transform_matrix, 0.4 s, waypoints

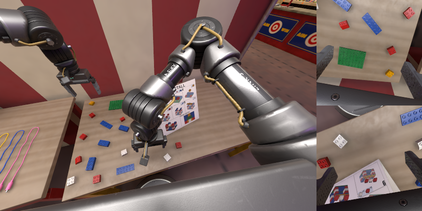R 297 -1 185, 0 0 -100, 0 100 0, 110. L 576 290 302, -1 0 -100, 0 100 0, 110. Base. Head -9 50. Camera 132 -13 675, 63 -9 -77, -15 -99 0
right matrix: -1.000 -0.001 -0.004 0.297 -0.001 1.000 0.002 -0.001 0.004 0.002 -1.000 0.185; gripper: 0.110
left matrix: -1.000 0.000 -0.006 0.576 0.000 1.000 0.002 0.290 0.006 0.002 -1.000 0.302; gripper: 0.110
base: 0.000 0.000 0.000
head: -0.149 0.873

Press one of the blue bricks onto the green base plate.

right matrix: -1.000 -0.001 0.001 0.293 -0.001 1.000 0.001 0.001 -0.001 0.001 -1.000 0.187
left matrix: -1.000 0.000 0.000 0.571 0.000 1.000 0.000 0.293 0.000 0.000 -1.000 0.304
base: 0.017 0.000 0.043
